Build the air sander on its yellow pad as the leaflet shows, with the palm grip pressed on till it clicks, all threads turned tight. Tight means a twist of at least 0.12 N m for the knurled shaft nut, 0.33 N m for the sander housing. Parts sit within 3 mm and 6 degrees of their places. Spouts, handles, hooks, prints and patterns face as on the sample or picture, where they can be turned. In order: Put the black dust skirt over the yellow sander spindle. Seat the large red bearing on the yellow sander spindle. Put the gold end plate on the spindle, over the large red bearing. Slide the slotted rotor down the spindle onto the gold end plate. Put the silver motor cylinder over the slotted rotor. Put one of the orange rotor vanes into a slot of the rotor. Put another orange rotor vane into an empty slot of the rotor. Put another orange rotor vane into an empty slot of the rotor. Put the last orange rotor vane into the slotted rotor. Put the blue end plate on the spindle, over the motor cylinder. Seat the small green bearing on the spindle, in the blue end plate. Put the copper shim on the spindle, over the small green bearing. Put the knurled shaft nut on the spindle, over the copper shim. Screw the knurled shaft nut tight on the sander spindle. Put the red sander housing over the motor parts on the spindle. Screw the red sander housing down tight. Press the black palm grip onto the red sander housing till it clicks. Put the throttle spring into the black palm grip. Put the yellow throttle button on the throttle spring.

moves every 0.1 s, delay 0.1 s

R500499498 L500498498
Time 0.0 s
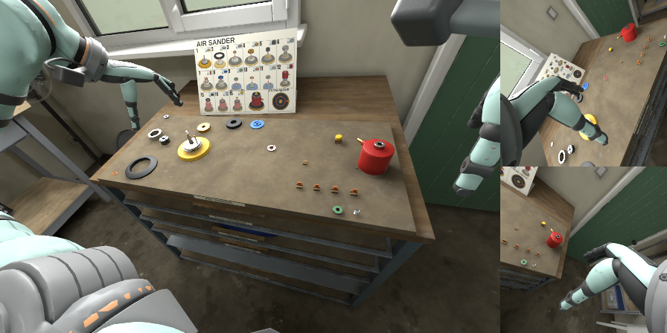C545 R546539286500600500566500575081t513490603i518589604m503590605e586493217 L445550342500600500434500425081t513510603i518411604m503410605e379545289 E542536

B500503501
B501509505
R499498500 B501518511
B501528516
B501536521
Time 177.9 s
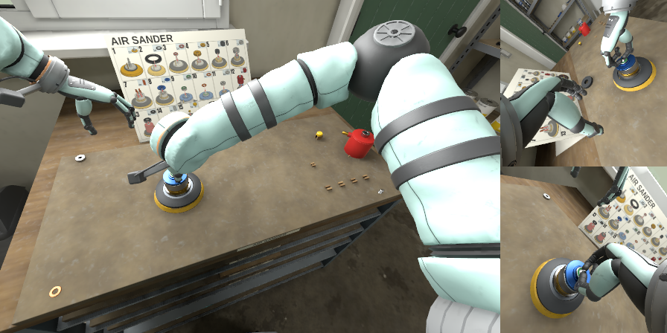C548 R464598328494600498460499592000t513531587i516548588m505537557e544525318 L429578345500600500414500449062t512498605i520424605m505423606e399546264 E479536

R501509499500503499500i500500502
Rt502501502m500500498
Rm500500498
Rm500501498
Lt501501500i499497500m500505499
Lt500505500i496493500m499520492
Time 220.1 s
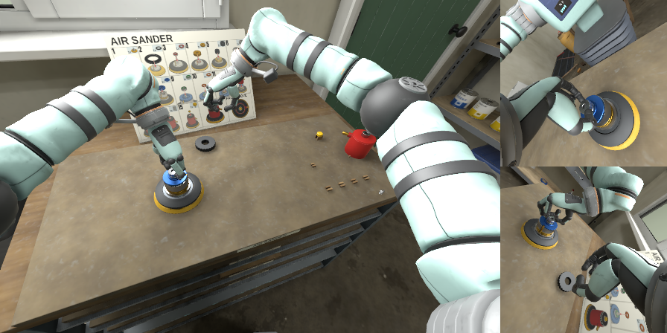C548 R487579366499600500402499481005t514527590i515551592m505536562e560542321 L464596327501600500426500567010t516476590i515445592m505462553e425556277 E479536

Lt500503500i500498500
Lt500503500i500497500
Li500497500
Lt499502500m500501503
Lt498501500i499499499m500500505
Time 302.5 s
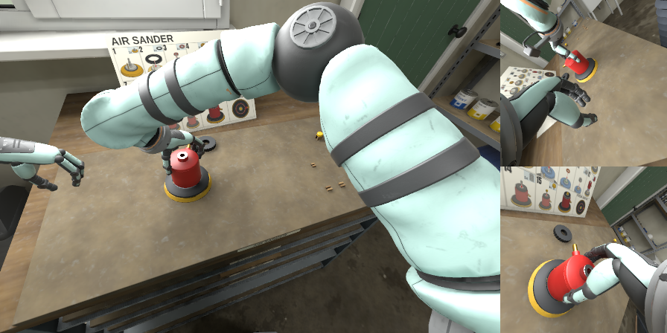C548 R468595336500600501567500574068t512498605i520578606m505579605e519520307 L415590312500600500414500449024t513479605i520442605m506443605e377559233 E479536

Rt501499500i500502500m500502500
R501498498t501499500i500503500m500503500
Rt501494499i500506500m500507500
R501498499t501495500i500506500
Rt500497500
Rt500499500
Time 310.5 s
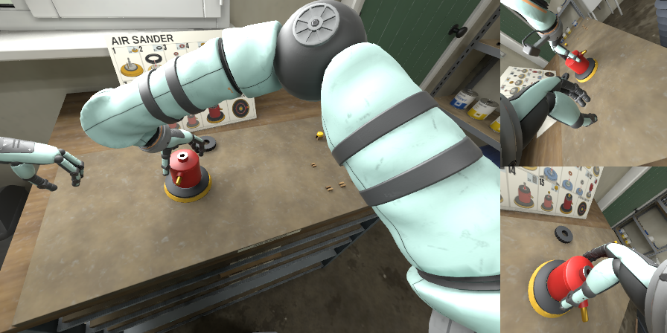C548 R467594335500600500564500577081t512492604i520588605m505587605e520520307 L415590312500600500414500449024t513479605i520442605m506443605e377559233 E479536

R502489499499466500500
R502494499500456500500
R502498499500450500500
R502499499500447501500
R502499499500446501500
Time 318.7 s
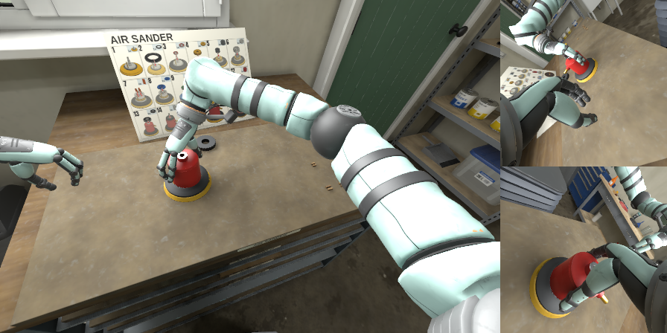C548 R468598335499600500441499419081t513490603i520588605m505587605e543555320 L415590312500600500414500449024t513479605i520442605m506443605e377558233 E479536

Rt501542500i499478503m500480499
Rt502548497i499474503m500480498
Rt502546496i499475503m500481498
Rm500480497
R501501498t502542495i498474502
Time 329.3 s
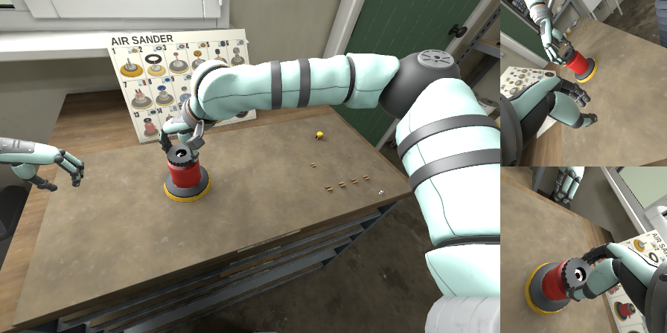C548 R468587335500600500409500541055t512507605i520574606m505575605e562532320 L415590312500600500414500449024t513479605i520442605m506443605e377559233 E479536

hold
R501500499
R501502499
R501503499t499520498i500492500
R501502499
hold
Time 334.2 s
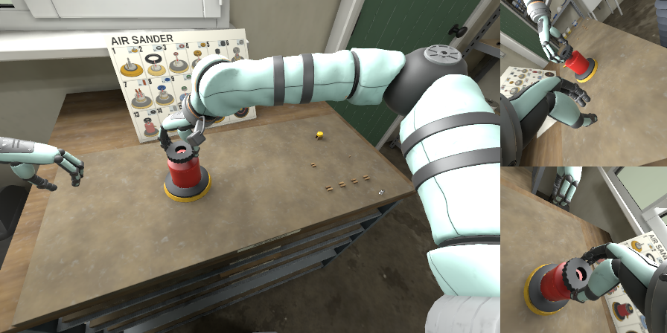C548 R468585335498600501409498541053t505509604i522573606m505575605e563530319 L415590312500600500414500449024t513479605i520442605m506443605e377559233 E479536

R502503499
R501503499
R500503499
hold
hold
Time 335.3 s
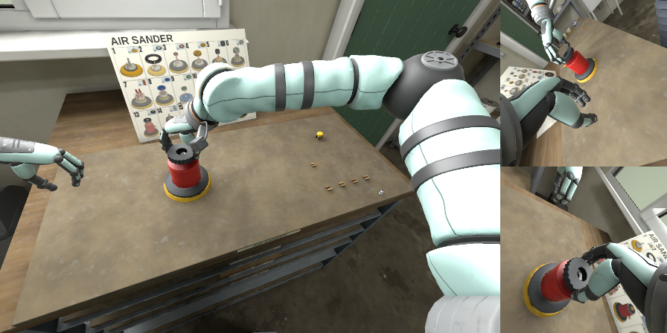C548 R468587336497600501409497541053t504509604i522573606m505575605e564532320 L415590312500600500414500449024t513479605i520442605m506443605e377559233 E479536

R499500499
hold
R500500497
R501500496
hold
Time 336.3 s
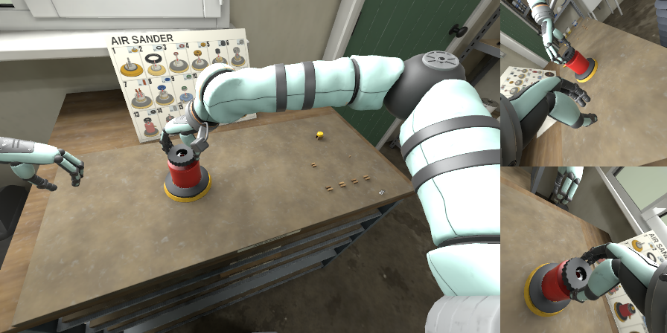C548 R468588335497600501409497541053t506509604i522573606m505575605e564532319 L415590312500600500414500449024t513479605i520442605m506443605e377559233 E479536

hold
R500499499
Rt501521497
R501499498
R501499498
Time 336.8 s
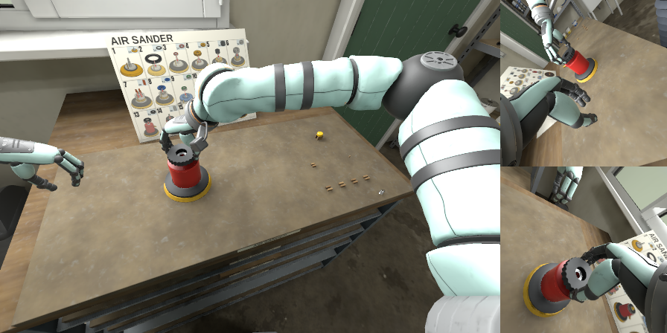C548 R468588335497600501409497541053t506508604i522573606m505574605e564532320 L415590312500600500414500449024t513479605i520442605m506443605e377559233 E479536

hold
hold
R501500499
R501502499
R501503499
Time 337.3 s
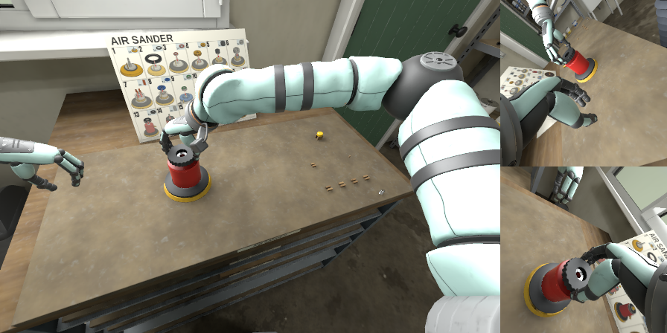C548 R468588335497600501409497541053t504509604i522573606m505574605e564532320 L415590312500600500414500449024t513479605i520442605m506443605e377559233 E479536

R501502499
R501501499
hold
hold
Rt505527495i498488499m500484496
Rt508544485i497478497m499475493
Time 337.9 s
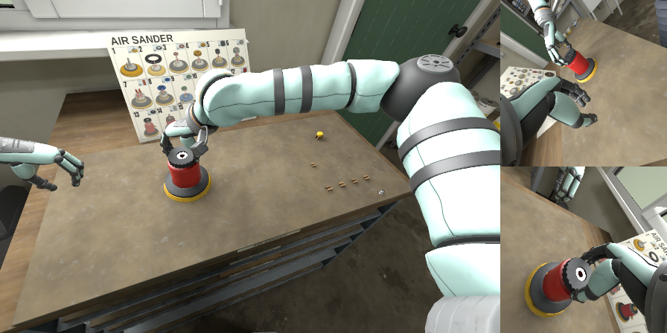C548 R468590335497600501409497541053t504509604i522573606m505574605e564533320 L415590312500600500414500449024t513479605i520442605m506443605e377559233 E479536

Rt512556473i496470494m499468489
R501501499
R501503499t514556471i495468492m499466487
R501506499
R501508500t517555471
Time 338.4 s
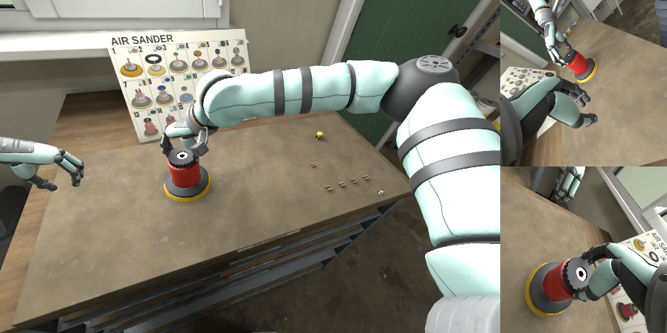C548 R468590335497600501409496541049t501511603i523572605m506574605e563534320 L415590312500600500414500449024t513479605i520442605m506443605e377559233 E479536

R501510500
R501513500t519556470m499467489
R502515500
R502517500
hold
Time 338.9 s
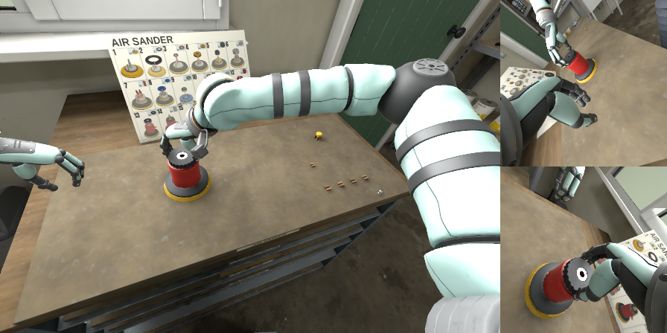C548 R467591336495600503409495541049t500511603i523571605m506573604e563535321 L414590313500600500414500449024t513479605i520442605m506443605e376559234 E479536

hold
hold
R501512500t514546483i495476496m498474494
R501508500t504518498i498492499m499491499
R502503500t500499500i500501500m500500501
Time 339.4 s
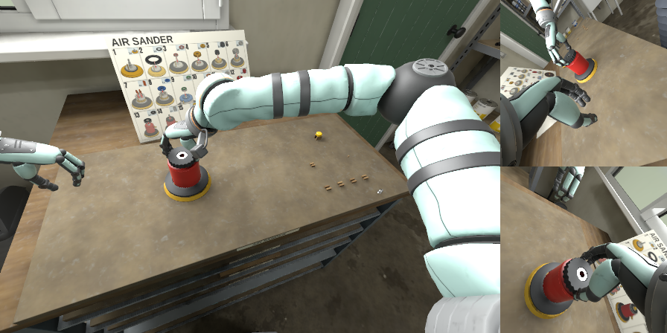C548 R467591336496600502409495541049t500510603i523571605m506573604e563535321 L414590313500600500414500449024t513479605i520442605m506443605e376559235 E479536

R502499500i500502500m501501500
R502496500t500499499i500502500m500501500
R502494499t500499500i500502500m500502500
Rt513509502i496495500m499497501
Rt513518500i496491500m499492500
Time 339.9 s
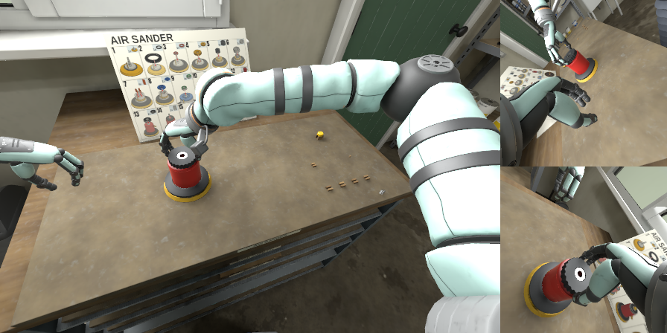C548 R468589335497600501409497541055t500507602i524574605m506576604e564533320 L415590312500600500414500449024t513479605i520442605m506443605e377559233 E479536

Rt511524497i496487499m499488499
Rt508523497
Rt507522497i498486499m500490499
R500498499t506522497
R500497499
hold
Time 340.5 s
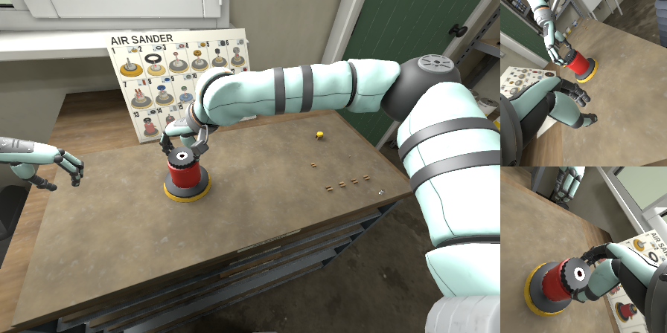C548 R468589335497600501409497541052t504509604i522573605m505574605e564533320 L415590312500600500414500449024t513479605i520442605m506443605e377559233 E479536

hold
Rt502512499i499494500m500495499
Rt500501500i500501500m499500500
Rt500499500m500501500
Rt501499500i500502500m500502500
Rt501499500i500502500m501502500
Rt501498500i500503500m500503500
R501499499t504490500i499507500m500508500
Rt507487500i498507500m500508500
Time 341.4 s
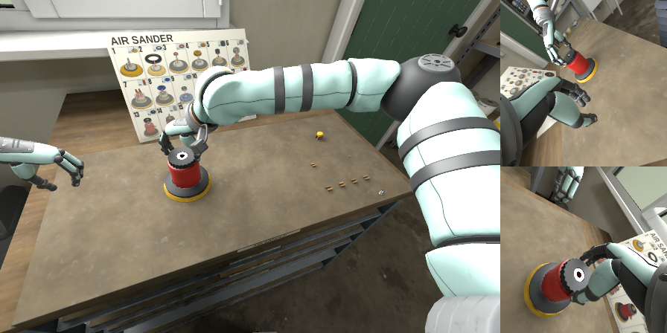C548 R468589335497600501409497541058t504506603i522577605m505577605e564533320 L415590312500600500414500449024t513479605i520442605m506443605e377559233 E479536

Rt507492501i498504500m500505500
Rm500501500
Rm500499500
Rt502501500
Rt501501500
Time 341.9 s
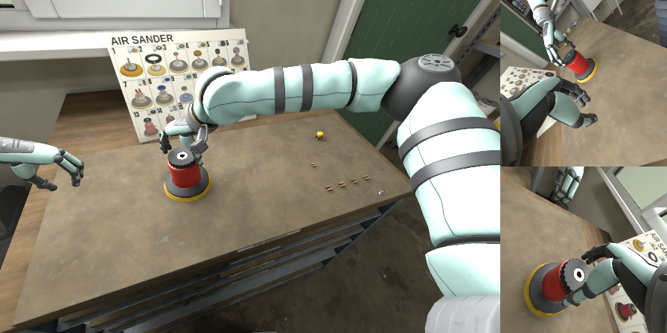C548 R468589335497600501409497541075t512496604i520583605m505583605e564533320 L415590312500600500414500449024t513479605i520442605m506443605e377559233 E479536

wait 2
R501492499t500506500i500493500m500494500
R503484499t500511500i500488500m500489500
R512480499500501500500t500512500i500488500m500488500
R524479499500502500500t500511500i500488500m500488500
R538483498500502500500t500511500i500488500m500488500
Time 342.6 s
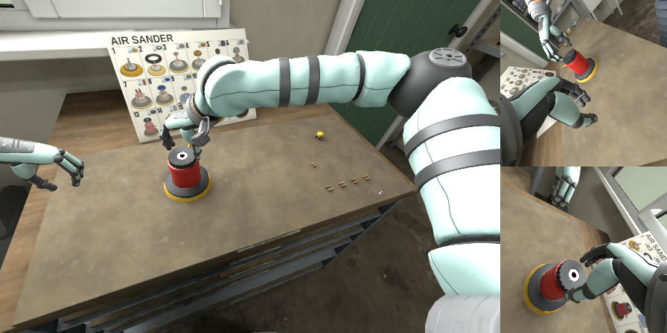C548 R470584335497600501409497542055t512506605i520572605m505573605e566530319 L415590312500600500414500449024t513479605i520442605m506443605e377559233 E479536

R549489498500503500500t500511500i500488500m500488500
R554493499499503499500t500510500i500495500m500495500e546494482 Le501501502
R555497499499503499500t500503500i500496500m500495500e546495478
R555499499500504499500t500504500
R555501499500504499500t501502499
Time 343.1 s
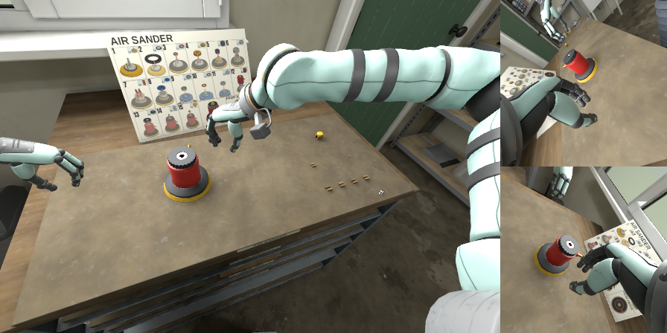C548 R495579335497600501411497546027t512519605i520559605m505560605e590526310 L415590312500600500414500449024t513479605i520442605m506443605e377559233 E479536

R555503498499504499500t501510498i499495499m500495499
R555503499499505499500t500503500i500499500m500499500
R555504499499505499500t500508498i499496499m500496498
R555505498499504499500t500496501i500502501m500502501
R554506499499504499500t500496501m500502501
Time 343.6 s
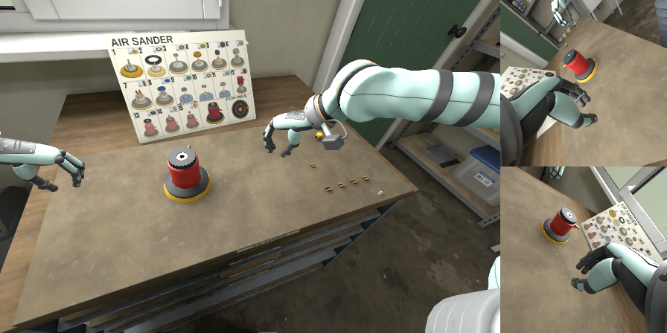C548 R525581335497600501416497554016t513526604i520555605m505555605e612527291 L414591312500600500414500449024t513479605i520442605m506443605e376559233 E479536

R554506499500505499500
R554507499500505498500i500501500
R553508498499504499500e513501466
R553508499499504499500e511503469
R553509499500505499500
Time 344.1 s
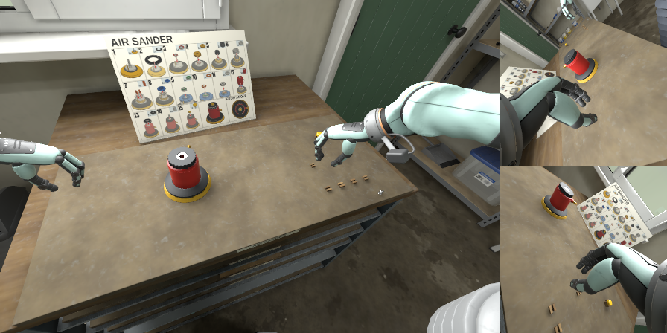C548 R555585335498600501421498561022t513523605i520557606m505557605e624526269 L414590312500600500414500449024t513479605i520442605m506443605e376559233 E479536

R552510499500504499500
R552512499500504499500
R552513499500504499500
R551515499499503499500
R545518499499503499500
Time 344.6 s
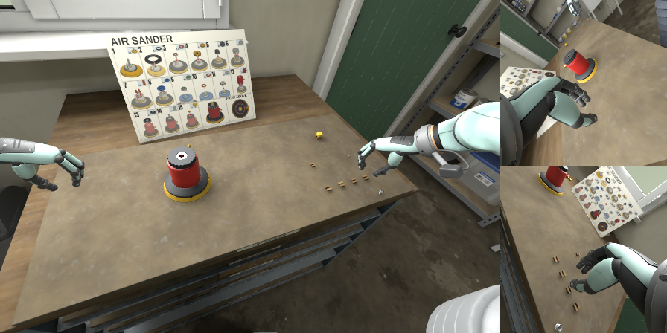C548 R584592335499600501426499567022t513522605i520557606m505557605e627527255 L414590312500600500414500449024t513479605i520442605m506443605e376559233 E479536

R539520498
R525518498500501498500e502508501
R510514499e501506504
R502506499500501499500e500501505
R500500499
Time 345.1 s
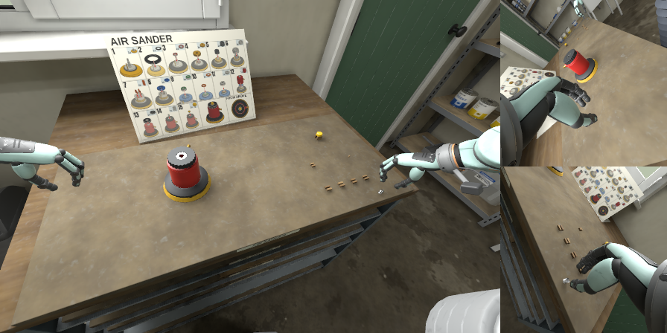C548 R602602335500600500428500569022t513522605i520557606m505557605e628530253 L414590312500600500414500449024t513479605i520442605m506443605e376559233 E479536

hold
hold
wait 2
R499498499
R498498499
hold
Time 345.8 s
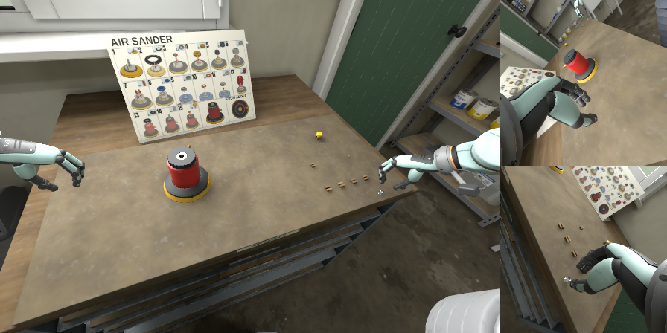C548 R602603335500600500428500570022t513522605i520557606m505557605e628530254 L414590313500600500414500449024t513479605i520442605m506443605e376559233 E479536

hold
hold
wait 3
R500504499
R500509500
R500513500
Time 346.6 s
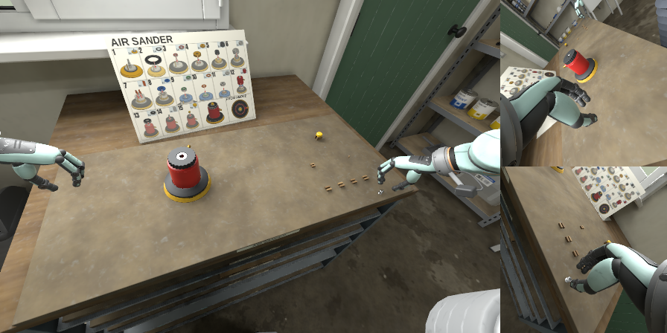C548 R602605335500600499428501570022t513522605i520557606m505557605e628531254 L414590313500600500414500449024t513479605i520442605m506443605e376559233 E479536

R500515499
R500512499501500500500
R500508499
R500504498
hold
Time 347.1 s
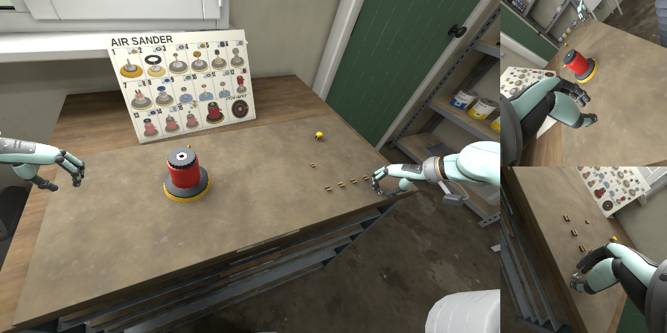C548 R602612335500600500428500570022t513522605i520557606m505557605e628532258 L414590313500600500414500449024t513479605i520442605m506443605e376559233 E479536

R499498499
hold
Rt500504500i500496500m500497500
Rt500506500i500494500m500494500
Ri500494500
Rt500505500i500494500m500494500
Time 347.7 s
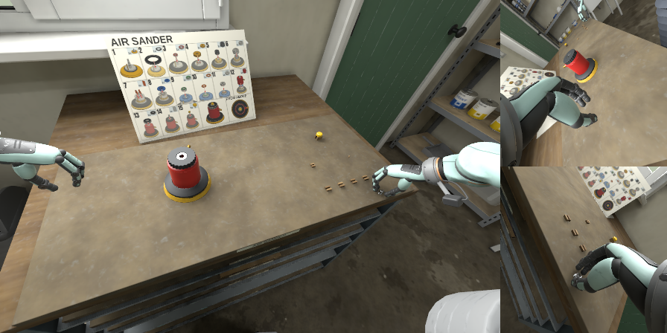C548 R601612335500600500428500570014t513526605i520553606m505553606e628532258 L414590313500600500414500449024t513479605i520442605m506443605e376559233 E479536

Rt500502499i500498499m500499499
Rt500506498i500496498m500497498
Rt499500500i500499500m500499500
Rt500503499i500498500m500497500
Rt501504499i500498500
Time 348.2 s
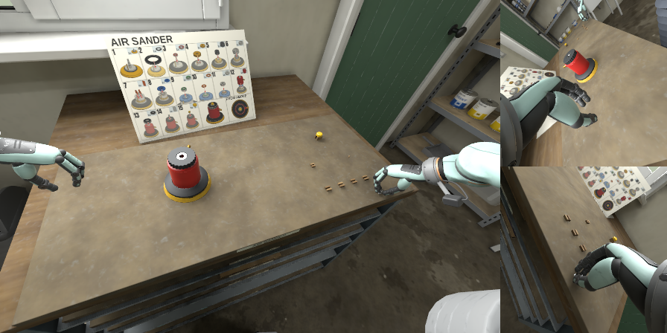C548 R601612335500600500428500570005t513530604i520548605m505549605e628532258 L414590313500600500414500449024t513479605i520442605m506443605e376559233 E479536

Rm500498499
Rt500503499i499498499
R500497499m500498499
R499492499
R495485499
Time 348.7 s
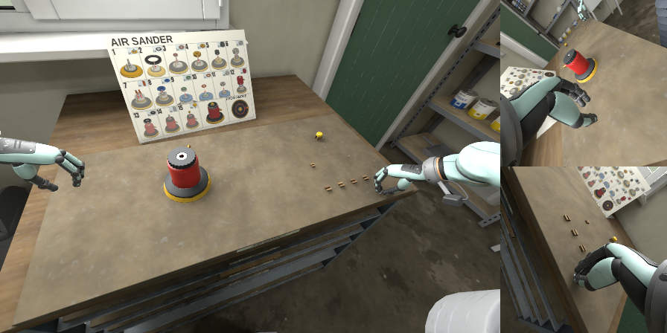C548 R602611335500600500428500570003t513531604i519547605m505547605e628532258 L414590313500600500414500449024t513479605i520442605m506443605e376559233 E479536

R483477499501500499500i500498500
R469472498
R459473498502500498500
R453476499502500498500
R449479499502500498500
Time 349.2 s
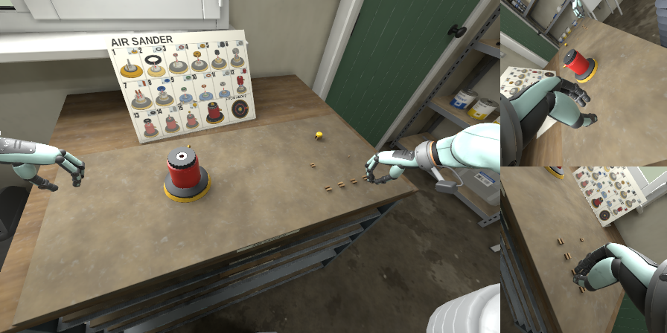C548 R587599335503600502428500570003t513531604i520547605m505547605e627527256 L414590313500600500414500449024t513479605i520442605m506443605e376559233 E479536

R448481499503500498500
R448482499503500499500
R448484498503500499500
R447485498503500498500
R447485499503500498500
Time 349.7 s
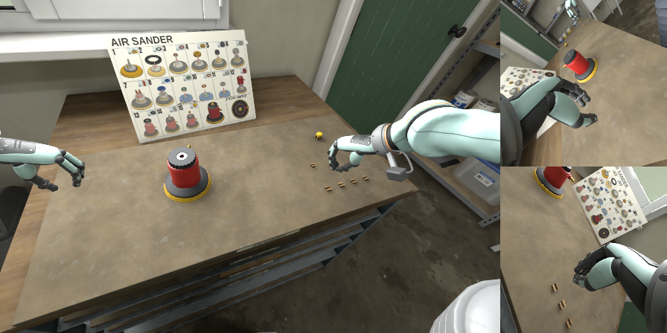C548 R558590335508599508428500570003t513531604i520547605m505547605e624525266 L414590313500600500414500449024t513479605i520442605m506443605e376559233 E479536

R447486499503500498500
R447488499503500498500
R447488499503501498500e469505550
R447488498503501497500
R447489498503500497500
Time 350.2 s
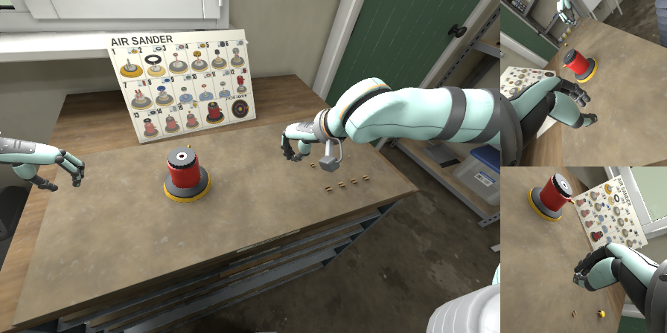C548 R529583335513598513428500570003t513531604i520547605m505547605e613528291 L414590312500600500414500449024t513479605i520442605m506443605e376559233 E479536

R447491498503500498500
R447492499503500498500
R447492499503500498500
R447493498503499498500e442494524
R447494498503499498500
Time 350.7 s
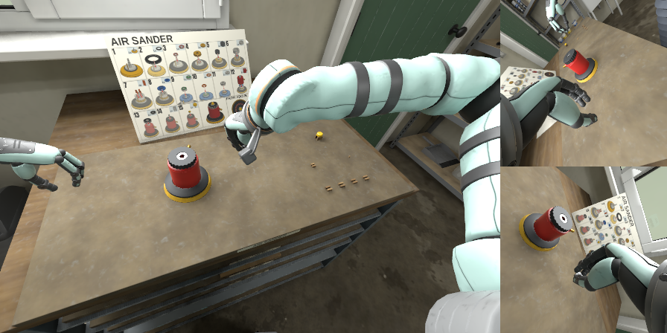C548 R499579335519597518429501570003t513531604i520547605m505547605e586528312 L415590312500600500414500449024t513479605i520442605m506443605e377559233 E479536

R447496498503500498500
R448500499503500499500
R452505499503500499500
R460508499
R476511500501499500500
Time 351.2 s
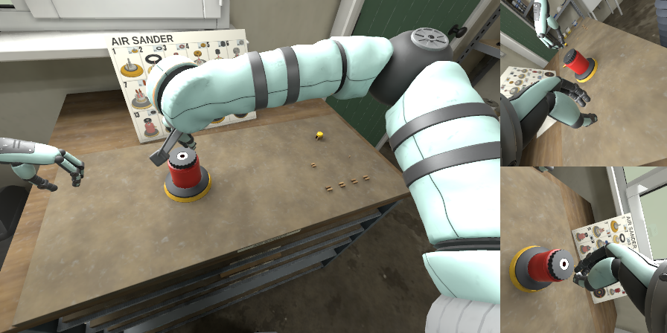C548 R471580335523595523429500570003t513531604i520547605m505547605e554526318 L415590312500600500414500449024t513479605i520442605m506443605e377559233 E479536

R492512500
R500507500
hold
R502499499
hold
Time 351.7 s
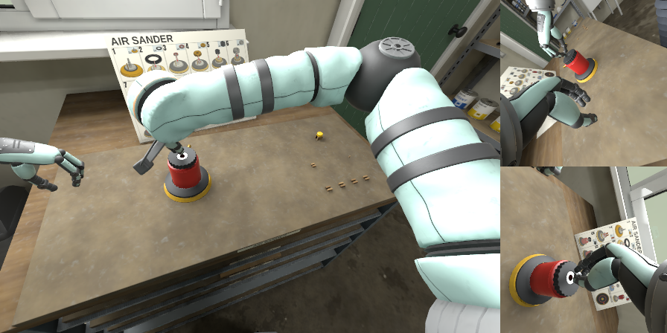C548 R466584335523595523428500570003t513531604i520547605m505547605e546529319 L415590312500600500414500449024t513479605i520442605m506443605e377559233 E479536

hold
hold
R503499500
hold
R503499499
hold
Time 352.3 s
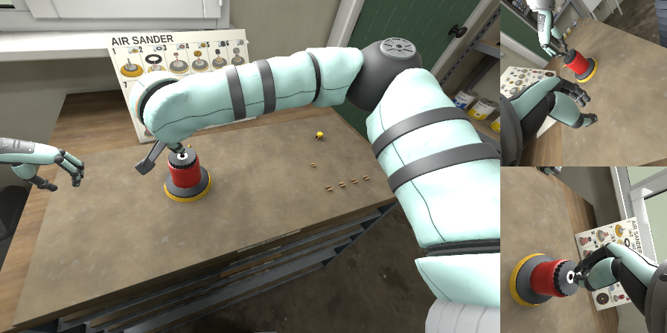C548 R467584335522595523428500569003t513531604i520547605m505547605e547529319 L415590312500600500414500449024t513479605i520442605m506443605e377559233 E479536

hold
hold
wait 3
R502501498503500502500m500499500
R502503497505499504500
R502503497
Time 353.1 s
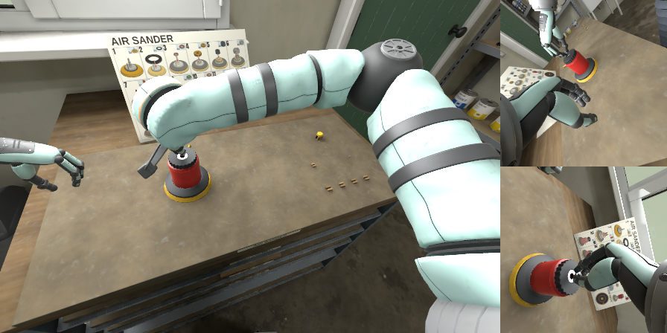C548 R467585335521594526428497569003t513531604i520547605m505548605e548530319 L415590312500600500414500449024t513479605i520442605m506443605e377559233 E479536

hold
R501501499
R500501498
hold
R500499498500500501500
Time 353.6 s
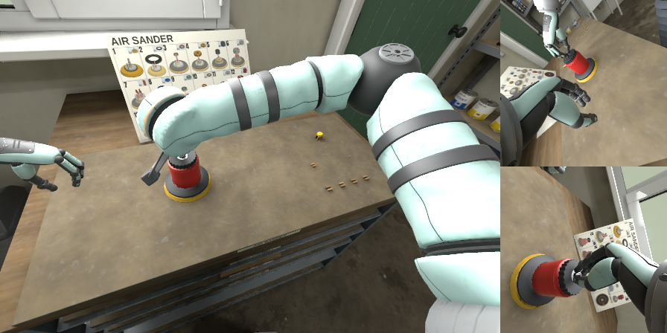C548 R467586334519594528428495569003t513531604i520546605m505548605e548531319 L415590312500600500414500449024t513479605i520442605m506443605e377559233 E479536

R501499500496500505500
R503499501491500509500t500502500
R504499502488500511500
R504499503489500511500
R504499503491500510500t500503499
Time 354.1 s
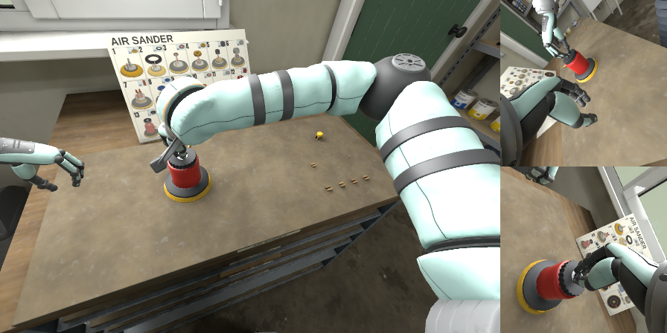C548 R467586334506599514428494570003t512531604i520546605m505548605e554534320 L415590312500600500414500449024t513479605i520442605m506443605e377559233 E479536

R504499502492500508500
R503499500495500505500t500504499i500498499m500498499
hold
hold
Rt501503499
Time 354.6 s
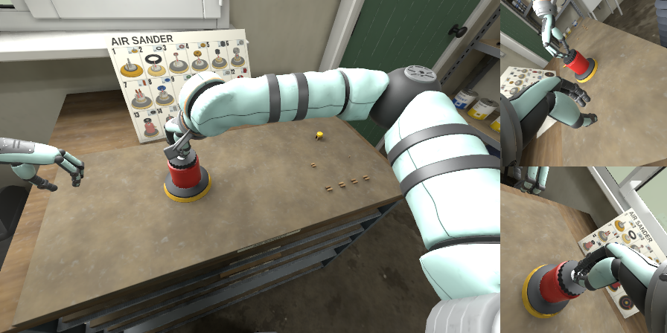C548 R468587335496600505429494570003t512532604i520546605m506548605e561537321 L415590312500600500414500449024t513479605i520442605m506443605e377559233 E479536

hold
Rt500502500i500499500m500499500
Rt499500500i500499500m500500501
Rt500499500i500501500m500501500
Rt500498500i500502500m500501499
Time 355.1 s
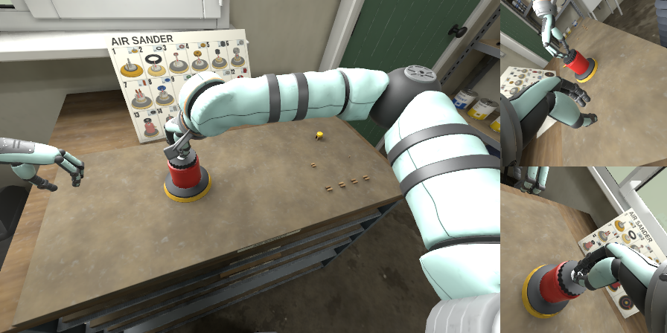C548 R468587335496600505429494570003t512532604i521547605m506549606e561537321 L415590312500600500414500449024t513479605i520442605m506443605e377559233 E479536

Rt500497500i500503500m500502499
Rt500496500i500503500m500503500
Rt500494500m500503500
hold
Rt500494501i500501500
